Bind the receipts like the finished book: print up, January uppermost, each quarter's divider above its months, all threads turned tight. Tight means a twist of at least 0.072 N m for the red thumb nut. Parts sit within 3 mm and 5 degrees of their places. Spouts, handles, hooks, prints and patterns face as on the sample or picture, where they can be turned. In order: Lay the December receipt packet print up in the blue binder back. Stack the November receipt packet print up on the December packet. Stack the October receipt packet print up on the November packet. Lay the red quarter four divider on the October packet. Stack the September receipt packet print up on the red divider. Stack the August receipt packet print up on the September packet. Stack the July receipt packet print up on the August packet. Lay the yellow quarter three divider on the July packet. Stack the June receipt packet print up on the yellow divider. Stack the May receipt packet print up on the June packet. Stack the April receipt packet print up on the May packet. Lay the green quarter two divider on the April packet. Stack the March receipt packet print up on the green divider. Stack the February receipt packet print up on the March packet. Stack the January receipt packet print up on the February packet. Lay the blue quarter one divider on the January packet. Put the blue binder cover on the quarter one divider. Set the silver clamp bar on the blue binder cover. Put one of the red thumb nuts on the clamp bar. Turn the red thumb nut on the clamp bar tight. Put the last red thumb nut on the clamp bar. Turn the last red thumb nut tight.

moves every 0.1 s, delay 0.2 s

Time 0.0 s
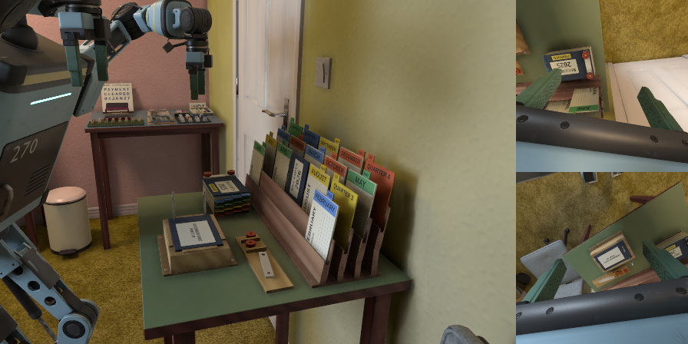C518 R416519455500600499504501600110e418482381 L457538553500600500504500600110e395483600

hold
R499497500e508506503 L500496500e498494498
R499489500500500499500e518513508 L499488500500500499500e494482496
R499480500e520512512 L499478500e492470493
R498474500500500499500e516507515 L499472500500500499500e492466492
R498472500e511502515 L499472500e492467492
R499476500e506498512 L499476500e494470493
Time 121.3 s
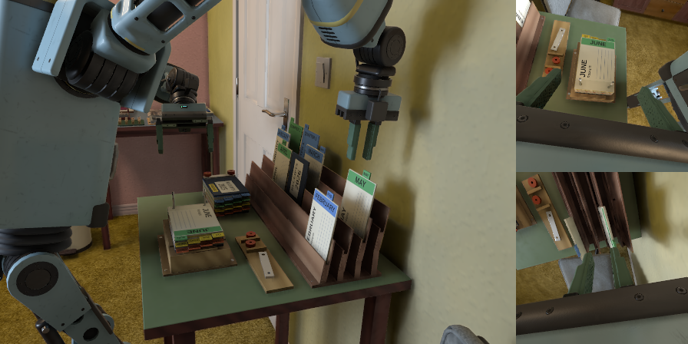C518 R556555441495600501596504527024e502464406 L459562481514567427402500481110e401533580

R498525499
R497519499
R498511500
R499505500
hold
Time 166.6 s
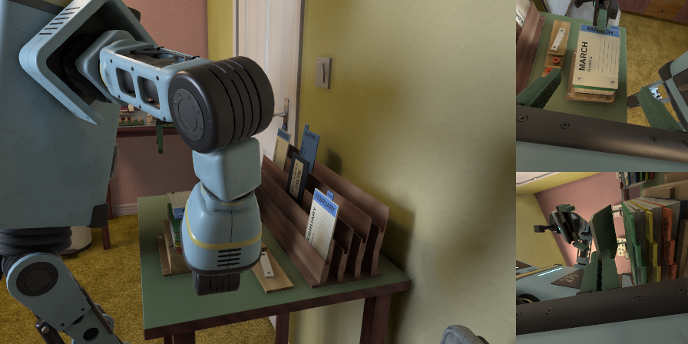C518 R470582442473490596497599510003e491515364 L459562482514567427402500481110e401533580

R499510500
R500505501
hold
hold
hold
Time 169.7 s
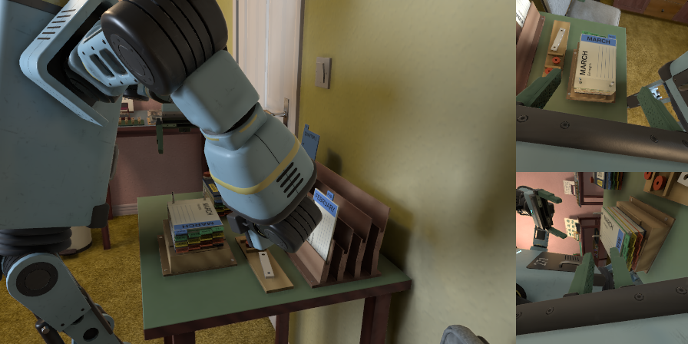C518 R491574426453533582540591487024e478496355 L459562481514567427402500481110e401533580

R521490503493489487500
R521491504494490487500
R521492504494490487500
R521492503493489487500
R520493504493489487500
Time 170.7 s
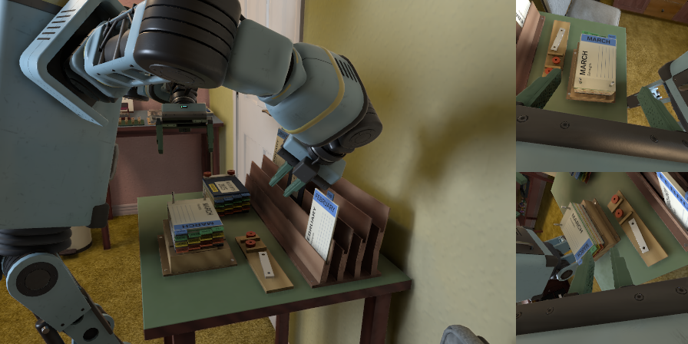C518 R515565429453576546583556493024e484497359 L459562481514567427402500481110e401533580

R518496505492489487500
R518497505493489487500
R517497505493489487500
R517497504492489487500
R517498504492490487500
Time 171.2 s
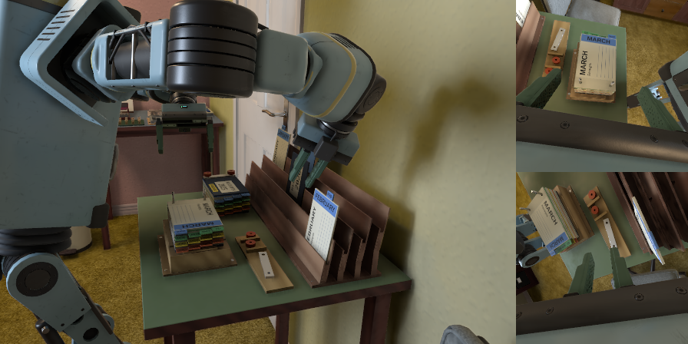C518 R525563432467591525594533505024e490502364 L459562481514567427402500481110e401533580

R516500505492490487500
R517501506492489487500
R518503506492489487500
R517510506493490489500
R514521506495492491500
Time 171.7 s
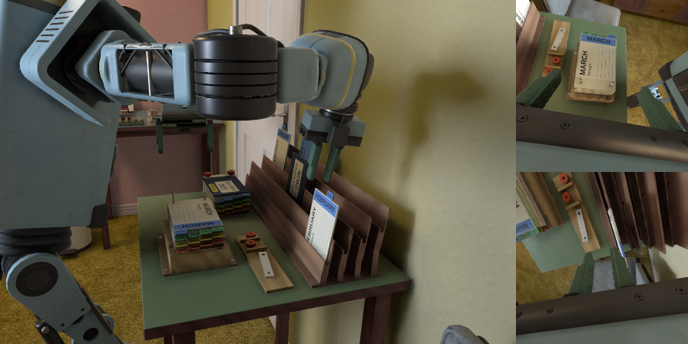C518 R534563434488599505597511522024e496509369 L459562481514567427402500481110e401533580

R509528503497495494500
R501528501
R497525499
R497520499
R498512499
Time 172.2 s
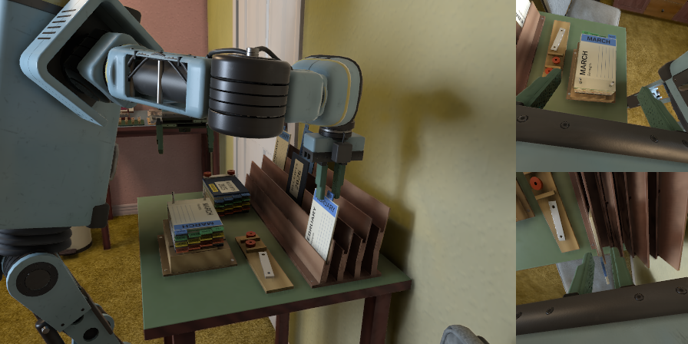C518 R538576436496600499595504530024e498514372 L459562481514567427402500481110e401533580

hold
hold
hold
R500500500499500500476
hold
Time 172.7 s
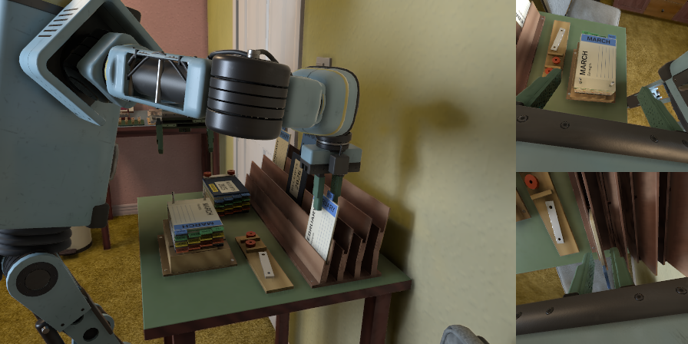C518 R537579435496600499595504529024e498514372 L459562481514567427402500481110e401533580

hold
hold
hold
hold
R500494500
R500483500
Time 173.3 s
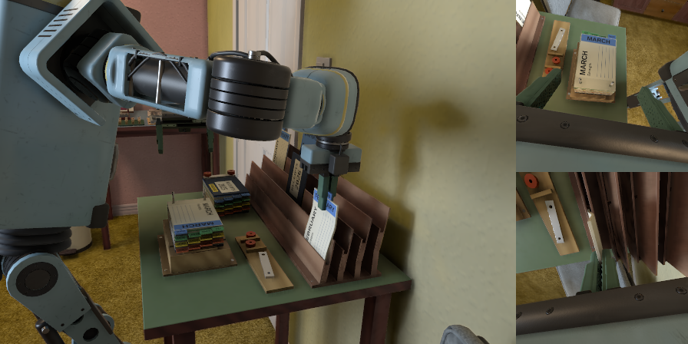C518 R537579435496600499595504529003e498514372 L459562481514567427402500481110e401533580

R500470501501501500500
R499459501501501501500
R495461501503503506500
R490471502506506511500
R487482501507508514500
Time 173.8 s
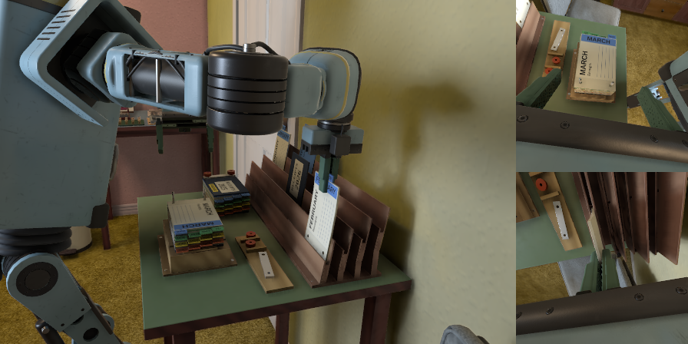C518 R537565436495600500596505528003e498511371 L459562481514567427402500481110e401533580

R486489500507509515500
R485493500508509515500
R484495500508509515500
R484496499508509514500
R484498499508509514500
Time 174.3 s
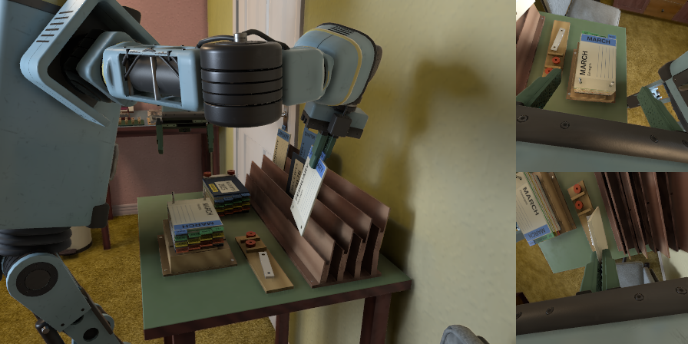C518 R529557436470594517595527515003e495508368 L459562481514567427402500481110e401533580

R484499500508509515500
R483499500508509515500
R483500499507510514500
R482501499507510514500e489491491
R481501499508509515500e490494492
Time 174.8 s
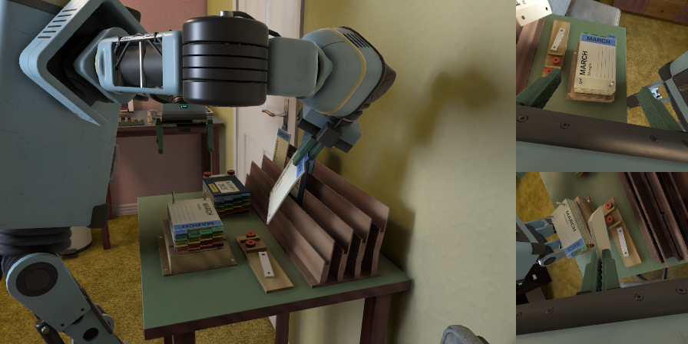C518 R520556436451579537586551504003e490502364 L459562481514567427402500481110e401533580

R482501499508509515500
R481503499507510514500
R480503499507510514500
R480504499507510514500
R480505499507510515500
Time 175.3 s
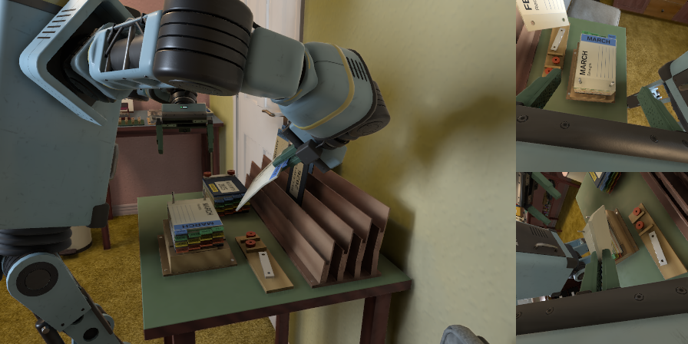C518 R510557436442557558569572498003e485497360 L459562481514567427402500481110e401533580

R479505500507509515500
R478506499506510514500
R477506499506510514500
R477507500506510514500
R476509500506510514500
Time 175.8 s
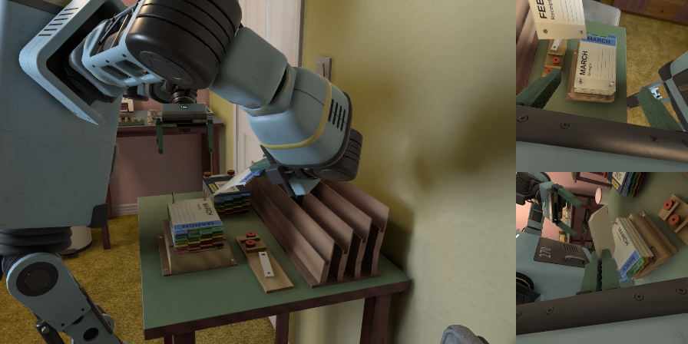C518 R498559436442532575546589497003e481494358 L459562481514567427402500481110e401533580

R475510500506510514500
R474511500505510514500
R473513501505511515500
R473515502505511515500
R473518504504511514500
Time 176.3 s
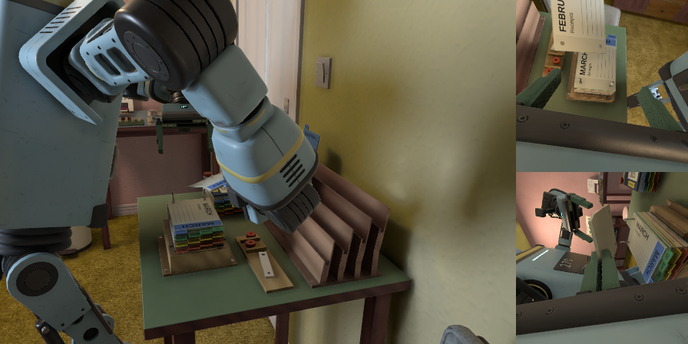C518 R484565436454508588520598501003e481496357 L459562481514567427402500481110e401533580

R476519505503510512500
R483517505502507509500
R491511504501504506500
R497505502
hold
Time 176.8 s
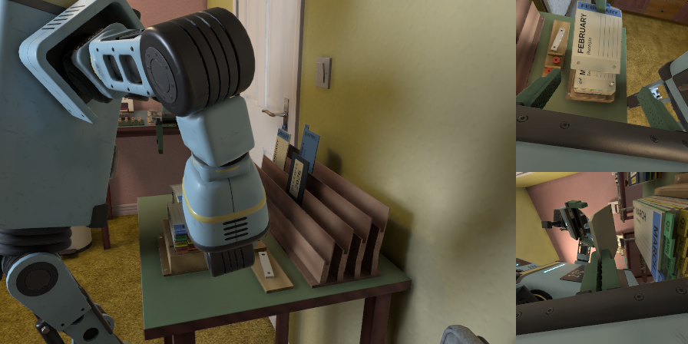C518 R472574438470494595498600506003e486506360 L459562481514567427402500481110e401533580

hold
hold
R497503504501500500500
R494506508501501500500
R494508509
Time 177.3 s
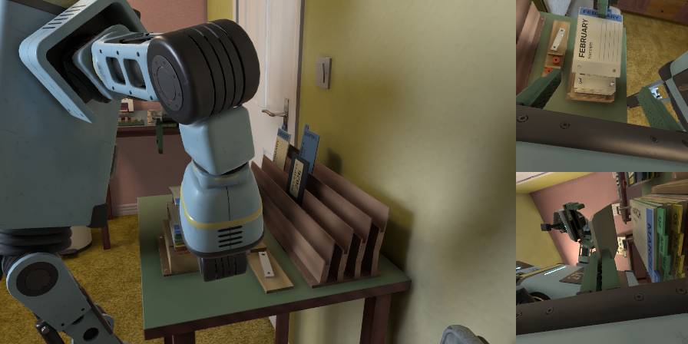C518 R471575439471493595497600507003e487507361 L459562481514567427402500481110e401533580

R496508508
R498508505
R499507502
R499505500
R499503500
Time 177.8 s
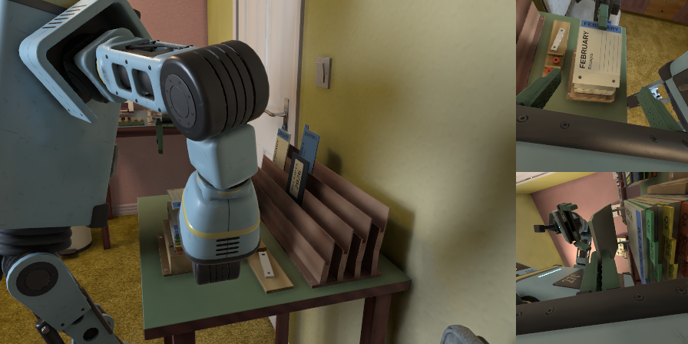C518 R470579442472492596497600507003e489512363 L459562481514567427402500481110e401533580

R500503500
R501503501
R501503500
R502503499
R501503498
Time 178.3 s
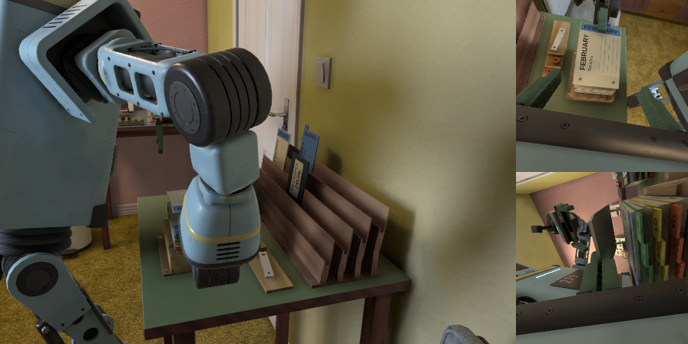C518 R470581443472493596497600507003e490513363 L459562481514567427402500481110e401533580

R500503498
R499507499
R499510500
R500507501
hold
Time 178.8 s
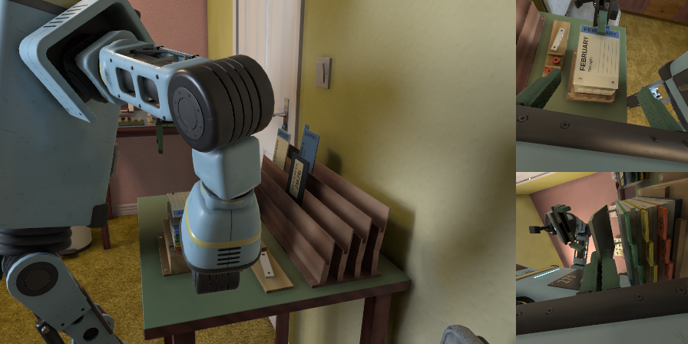C518 R469584442472493596497600507003e491516365 L459562481514567427402500481110e401533580

hold
hold
R500499500500500500521
hold
R500500500
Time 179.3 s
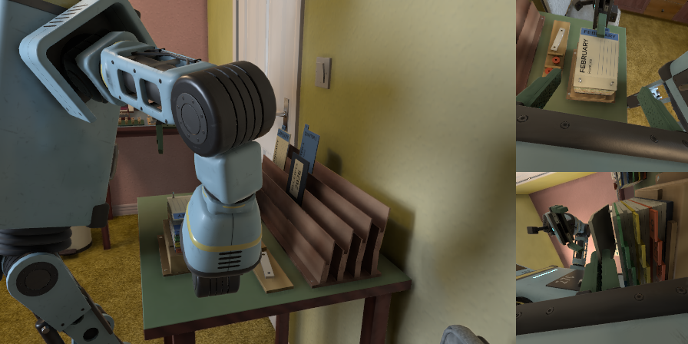C518 R470584442472493596497600507009e491516365 L459562481514567427402500481110e401533580

hold
R500500500498500499500
R500500500494500498500
R502500494493500498500
R505500483495500499500
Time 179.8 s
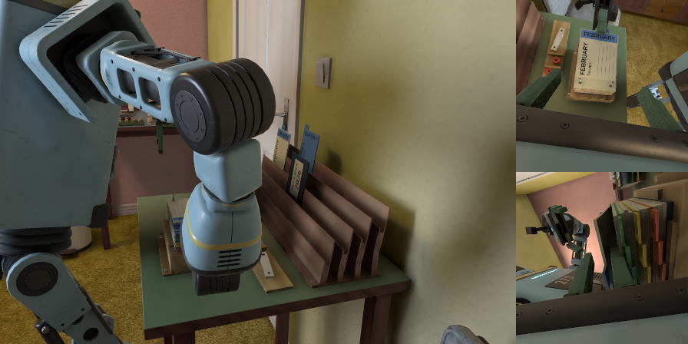C518 R470584442472497596499600503024e490514364 L459562481514567427402500481110e401533580

R508499475498500499500
R509497474500499498500
R512491485499496495500
R517482504499492489500e488482491
R519478521499489486500
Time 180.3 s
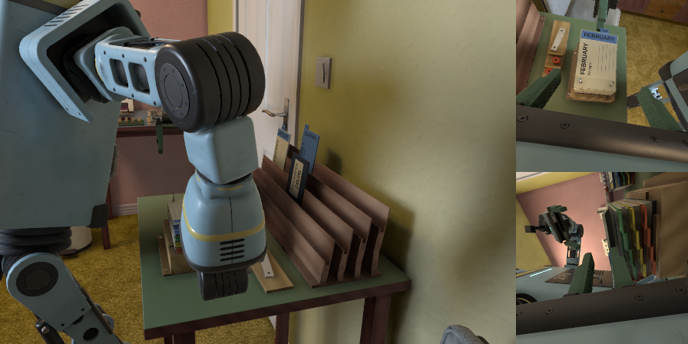C518 R474583432469503595504600498024e487506361 L459562481514567427402500481110e401533580

R518480530498489485500
R517483534497490485500
R517484534498490486500
R516485535498490486500
R515486537497490485500
